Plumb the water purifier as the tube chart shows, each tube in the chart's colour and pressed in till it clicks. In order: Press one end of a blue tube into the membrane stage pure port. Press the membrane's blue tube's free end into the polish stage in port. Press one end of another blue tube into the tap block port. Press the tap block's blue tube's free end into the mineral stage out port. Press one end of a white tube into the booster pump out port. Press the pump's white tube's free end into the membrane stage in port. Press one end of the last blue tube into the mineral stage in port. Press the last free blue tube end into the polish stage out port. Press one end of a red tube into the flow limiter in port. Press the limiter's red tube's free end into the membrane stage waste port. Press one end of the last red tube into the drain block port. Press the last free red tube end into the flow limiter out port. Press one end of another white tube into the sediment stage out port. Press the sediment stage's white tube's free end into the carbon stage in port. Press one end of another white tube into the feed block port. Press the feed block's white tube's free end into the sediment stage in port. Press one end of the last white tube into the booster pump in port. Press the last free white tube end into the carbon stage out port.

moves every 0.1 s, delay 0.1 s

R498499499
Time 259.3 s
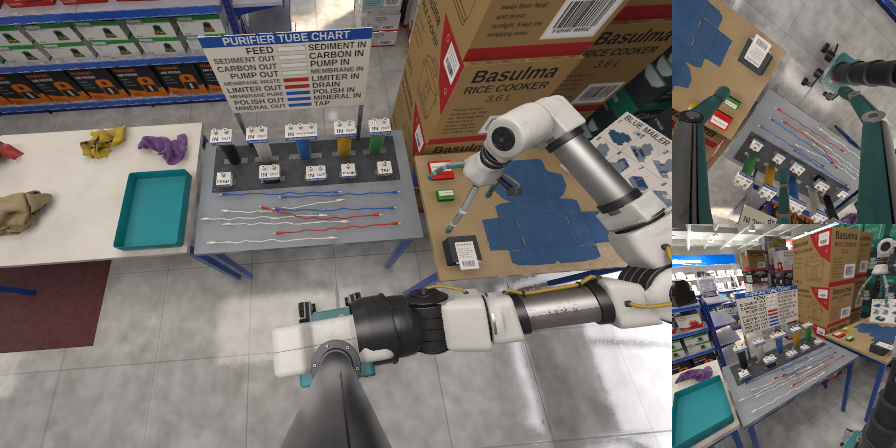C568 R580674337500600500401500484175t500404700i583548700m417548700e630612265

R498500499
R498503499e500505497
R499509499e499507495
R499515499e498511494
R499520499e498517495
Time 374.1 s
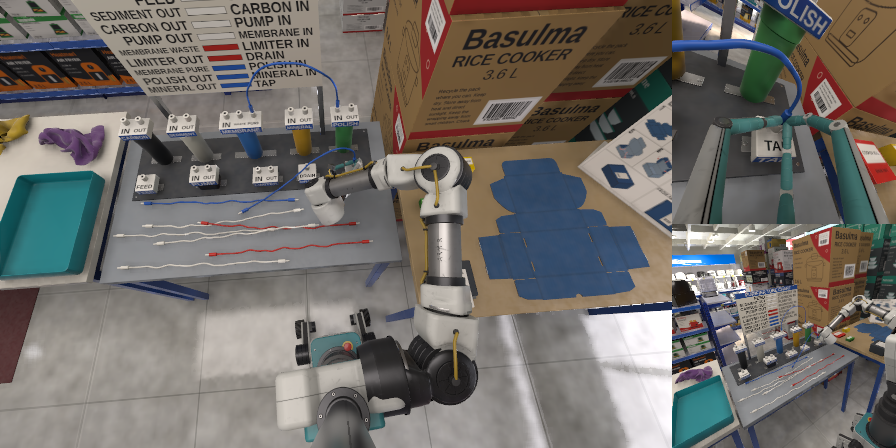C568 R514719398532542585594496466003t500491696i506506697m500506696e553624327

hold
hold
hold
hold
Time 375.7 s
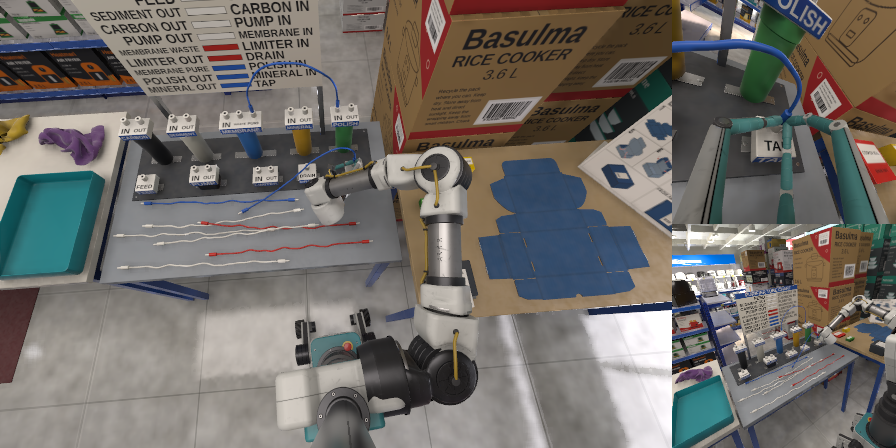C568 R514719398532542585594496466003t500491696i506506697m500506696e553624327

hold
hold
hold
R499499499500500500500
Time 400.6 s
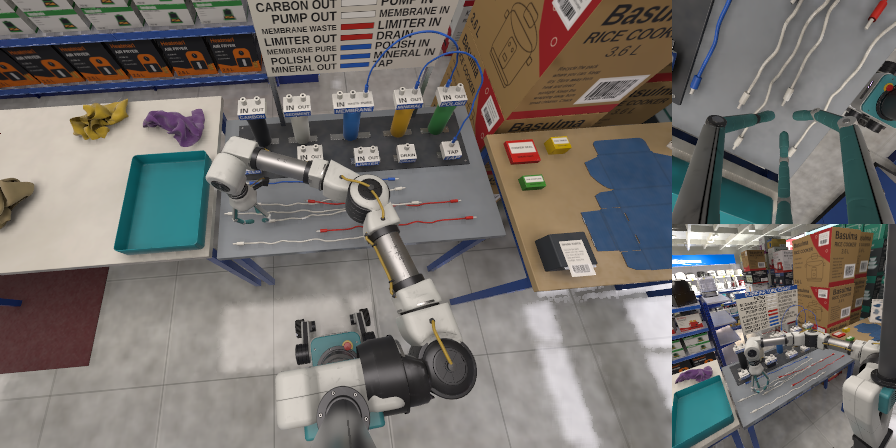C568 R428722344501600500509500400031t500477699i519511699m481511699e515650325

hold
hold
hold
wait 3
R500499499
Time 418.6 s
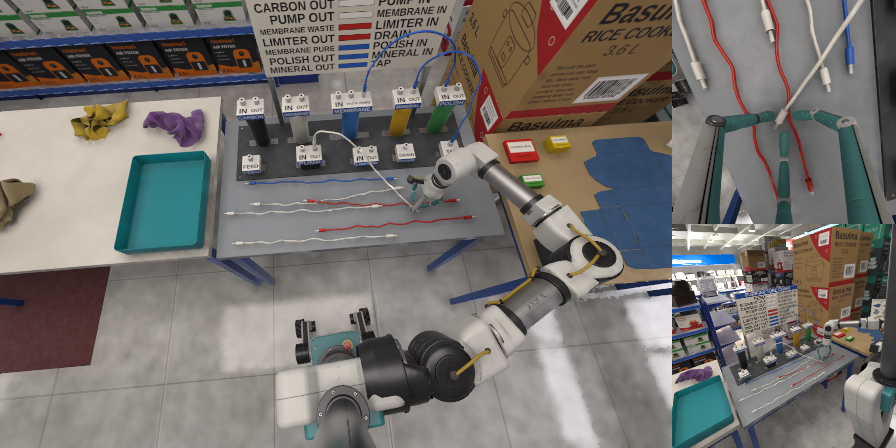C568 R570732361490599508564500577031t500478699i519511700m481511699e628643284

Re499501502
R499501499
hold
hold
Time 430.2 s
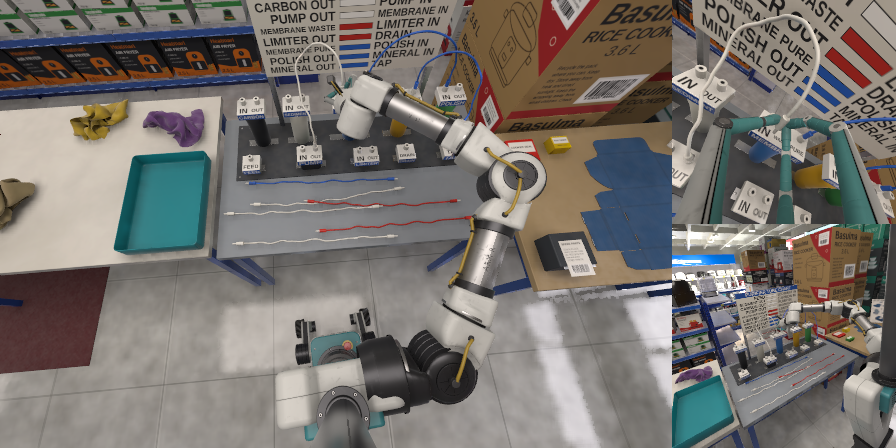C568 R502666434491548587599493513005t500488698i502507696m495507697e581619319

R496516522508500505500
R498512507
hold
R499501499
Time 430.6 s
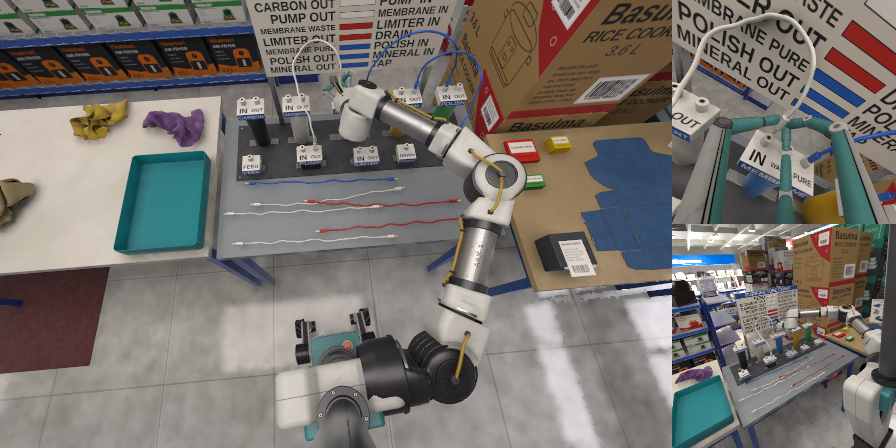C568 R501670444488537592599500513005t500488698i502507696m495507697e578625322

hold
hold
hold
R499504498505499497500
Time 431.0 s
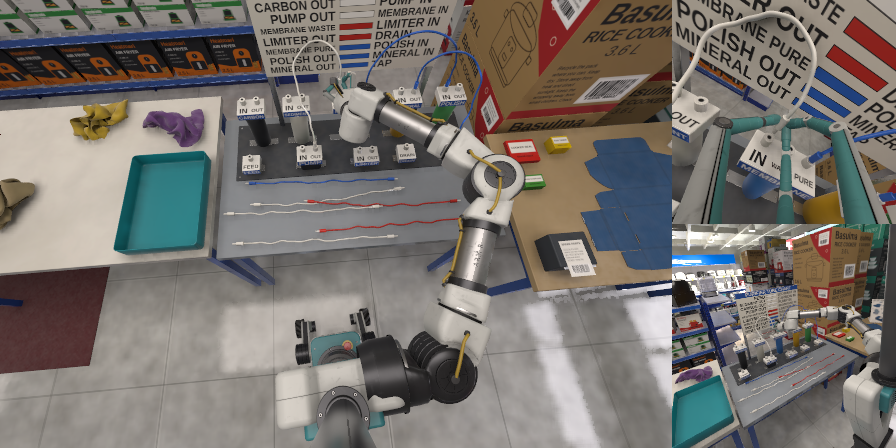C568 R501671445488536592599500513005t500488698i502507696m495507697e578625322

R498510498508498495500
R498514497508498495500
R498512498
R498509500
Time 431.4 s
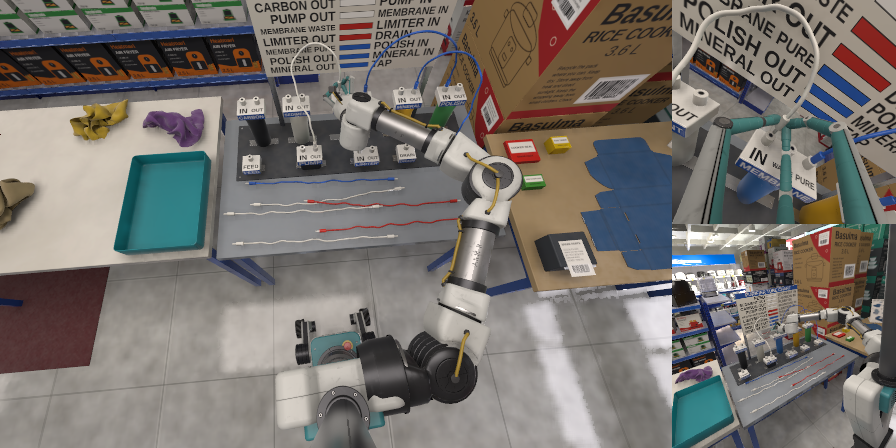C568 R500674445488530595599494514005t500488698i502507696m495507697e578628323

R499506502
R499505501
R499504499
R499503497
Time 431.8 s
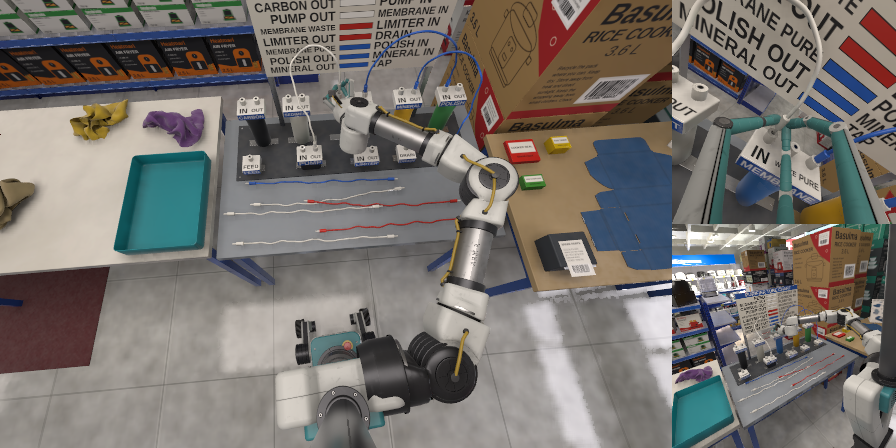C568 R500676445488529595599494515005t500488698i502507696m496507697e578630323

hold
hold
hold
R500504499498500500500
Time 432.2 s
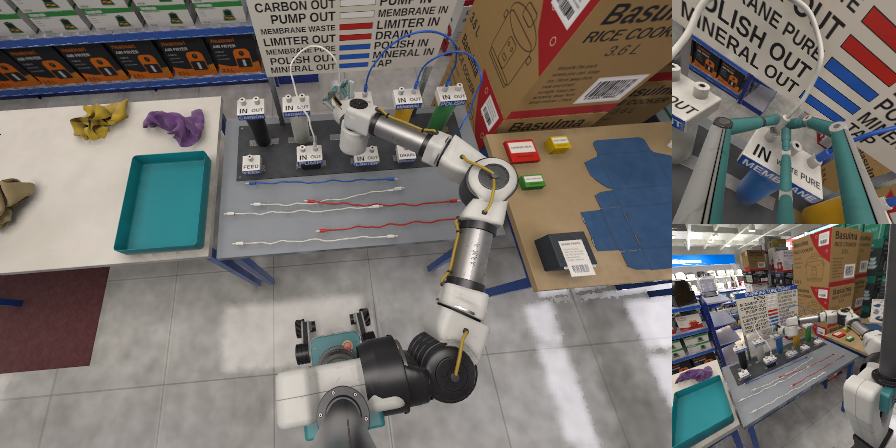C568 R500677445488529595599494515005t500488698i502507696m496507697e578630324

R501508499495500499500
R501511499494500499500
R501514500494500499500
R501515499
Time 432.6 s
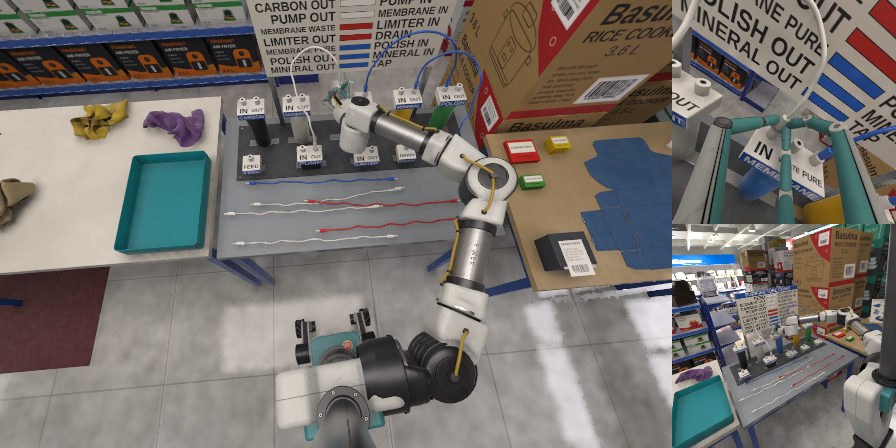C568 R500678446488533594599494515005t500488698i503507696m496507697e578630324

R501517499
R501517499
hold
hold
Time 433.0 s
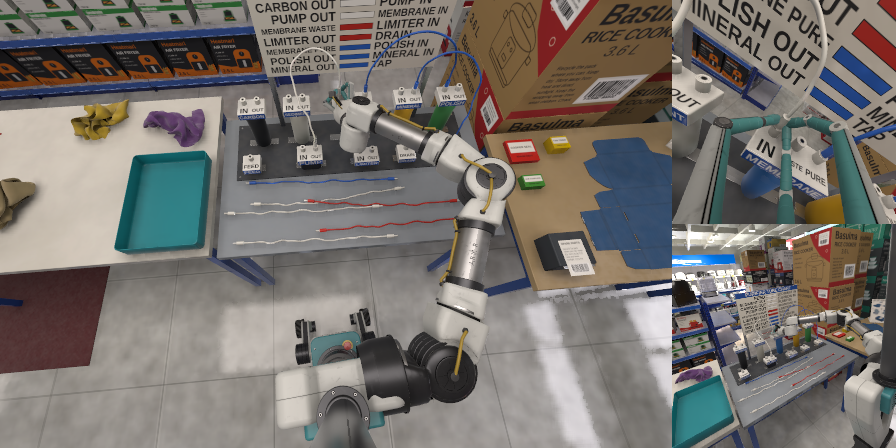C568 R500680446488534593599495515005t500488698i503507696m497507697e577631325

R501507499
R500503499
R500499499
R500496499
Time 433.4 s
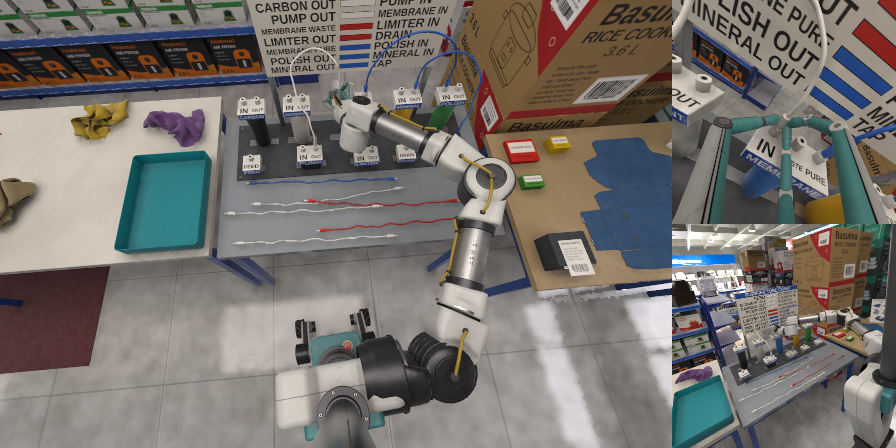C568 R500680446488535593599495515005t500488698i504507696m497507697e577631325

R500495499
hold
hold
hold
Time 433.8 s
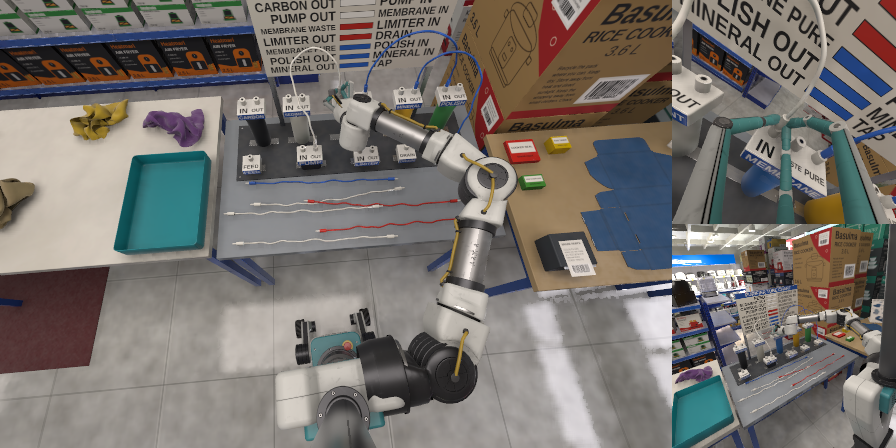C568 R500680445488536593599494515005t500488698i503507696m496506697e577630324

Rt500520492i480486489m520486489
Rt500501500i500500501m501500500
Rt500499500i501500500m500501500
Rt500499500i502501500m500501500
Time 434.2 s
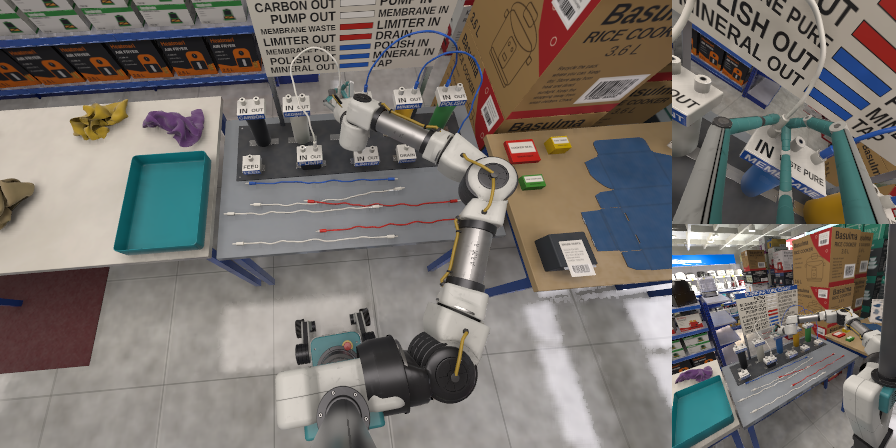C568 R501679445488536593599494515008t500486699i503508697m494507698e577630323

Rt500499499i501500499m500500499
Rt500499499i502501499m499501499
Rt500493500i509503501m491504501
Rt500491501i511503502m489503502
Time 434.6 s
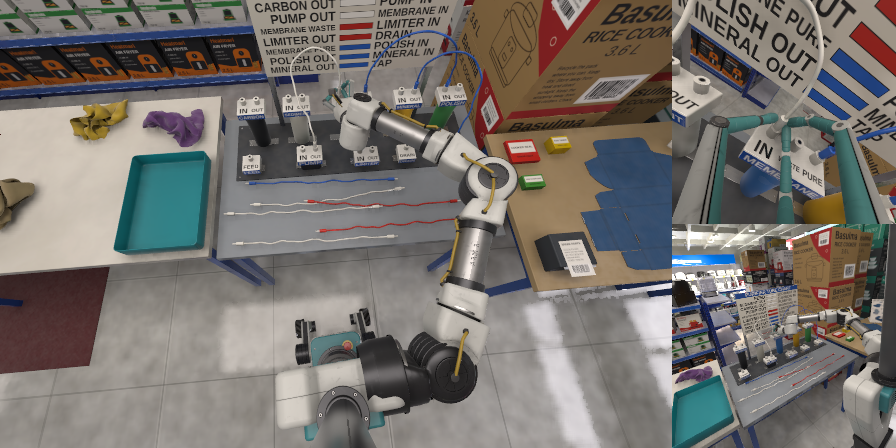C568 R501679445488536593599494515013t500483698i506509696m493508697e577629324

Rt500494501i510502503m490502502
Rt500500501i506500502
R500496491i503500501m497500501e503496498
R502491478e511491494
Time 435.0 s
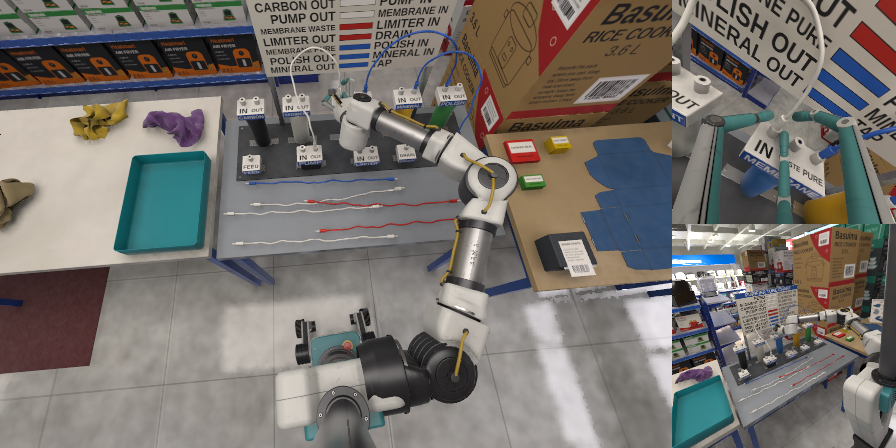C568 R500679445488536593599494515030t500477699i518511699m482511699e577629324

R504486464498499497500i501500500
R506484455495497492500
R505486454491495488500
R505488459489493484500
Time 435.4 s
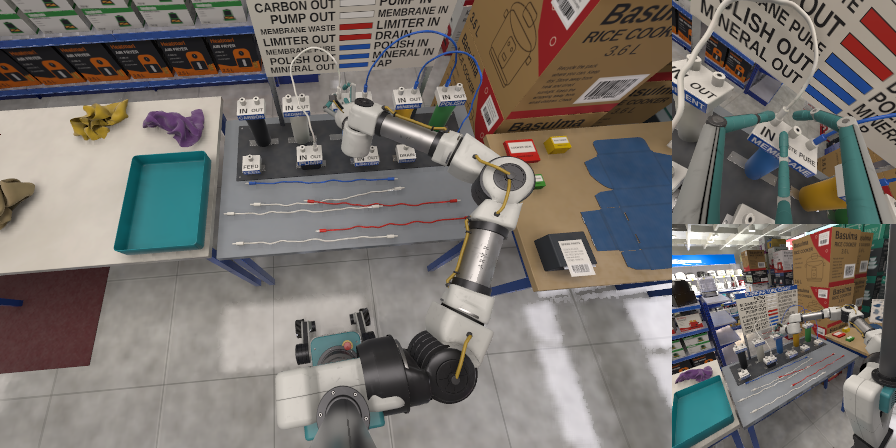C568 R502676434488539591598490517031t500478699i519511699m481511700e582625321

R504491464487492482500
R503493467487491482500
R503493468486490482500
R502494468486489482500
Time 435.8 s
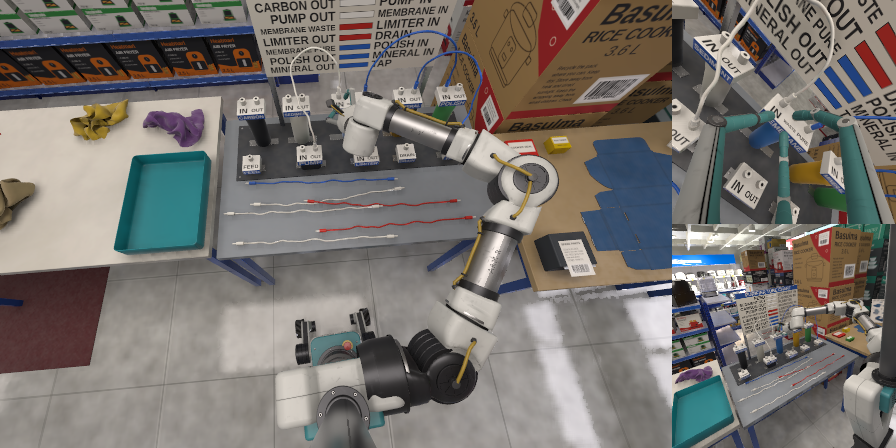C568 R503674422489553584592474528031t500478699i519511699m481511700e586617316

R503493469486488483500
R503494469486488483500
R503494469486487484500
R503494469486487485500e502490494
